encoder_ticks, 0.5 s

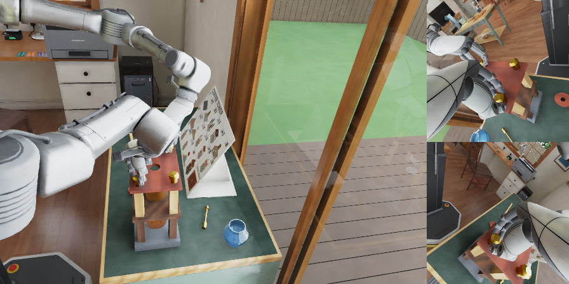R joints 65 66 -75 118 109 -53 -53, 512 -179 284, 0 -1 -100, -28 96 -1, 18, tips 16 33 134, 26 68 135, 6 66 134, -11 45 62. L joints 74 26 -69 77 112 -75 -73, 607 -37 284, 1 -1 -100, 66 75 0, 18, tips 15 -31 134, 26 -65 135, 6 -66 135, -11 -45 62. Torso joints 923. Base. Camera 517 -844 866, 23 79 -57, 97 -22 9
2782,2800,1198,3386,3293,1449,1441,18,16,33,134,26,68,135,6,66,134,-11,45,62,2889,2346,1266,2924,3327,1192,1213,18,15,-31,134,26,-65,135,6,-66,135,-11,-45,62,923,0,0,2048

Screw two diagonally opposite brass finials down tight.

2638,2862,1208,3553,2685,1584,2269,3,18,56,126,24,56,131,6,58,131,-11,46,60,2954,2183,1248,2684,3321,880,741,3,16,-57,126,24,-53,130,6,-54,130,-11,-47,60,923,0,0,2048
